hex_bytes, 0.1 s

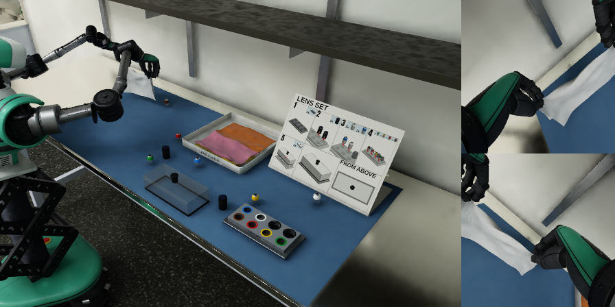R -381 723 1755, 5 98 17, 52 -17 84, 0, tips 16 39 125, 20 52 126, 4 51 126, -13 47 122, -28 49 109. L -525 725 1888, 14 99 8, -77 16 -62, 0, tips 16 -45 122, 21 -59 125, 4 -59 125, -12 -53 122, -27 -55 109. Base. Camera 906, 0 55 83, 100 0 0

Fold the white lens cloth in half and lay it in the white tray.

84781E7D67F48007FFFFF8008008008008008008008008008008008008008008007AF8067C9814805801FFF800800800800800800800800800800800800800800800800800800
